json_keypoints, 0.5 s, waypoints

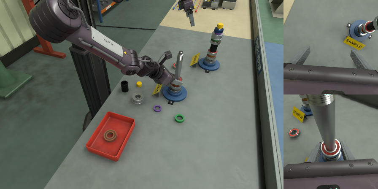R 465 -42 912, 48 63 -61, 80 -60 0, 50. L 377 364 1021, 30 17 -94, 50 -87 0, 110. Base. Camera 648 -691 1477, -35 61 -71, 88 48 -1
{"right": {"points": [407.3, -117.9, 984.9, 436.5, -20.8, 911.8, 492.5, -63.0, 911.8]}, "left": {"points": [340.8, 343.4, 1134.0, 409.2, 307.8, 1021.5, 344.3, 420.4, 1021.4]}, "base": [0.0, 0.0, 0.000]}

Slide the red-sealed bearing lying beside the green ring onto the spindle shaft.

{"right": {"points": [409.8, -117.1, 984.0, 428.5, -16.2, 907.0, 501.1, -70.9, 906.6]}, "left": {"points": [344.5, 343.6, 1133.0, 412.8, 307.9, 1020.3, 347.8, 420.5, 1020.3]}}
